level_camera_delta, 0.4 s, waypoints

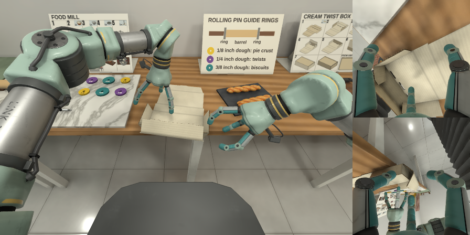R 138 371 285, -66 74 11, -64 -47 -61, 75, tips 0 -45 147, 39 23 146, -39 23 146. L -82 395 467, -20 98 -7, 15 10 98, 142, tips 0 82 147, 71 -41 147, -71 -41 147. Base. Head 0 46. Camera 463, 0 73 68, 100 0 0

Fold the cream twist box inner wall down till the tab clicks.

R489505494501498500501t500500500i501500500m500500500 L503542493497500507500t500500500i500500500m500500500 B500500500 E500500
